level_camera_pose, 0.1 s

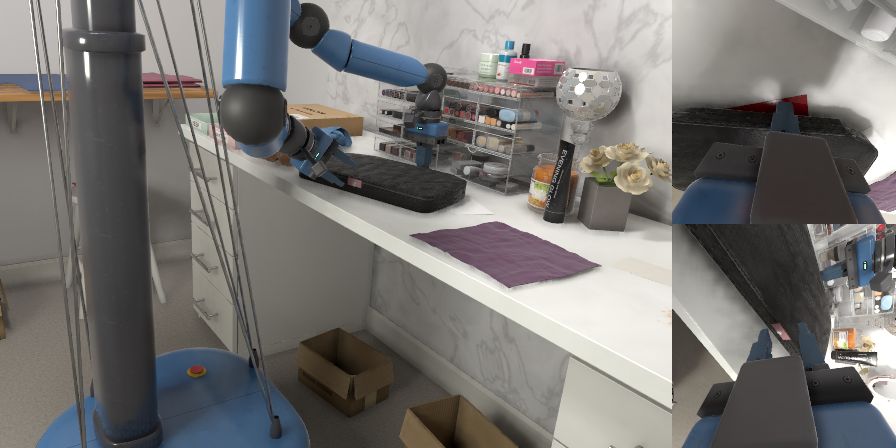R 35 321 1298, 67 52 53, 53 -84 14, 40. L 236 347 1463, 1 100 0, 69 -1 -73, 0. Base. Camera 1126, 2 32 95, 100 -6 0
R509580574567552553553416514040 L559587616501600500569499427000 B500500500

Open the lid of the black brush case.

R508581575568547557544412520040 L559587616501600500569499427004
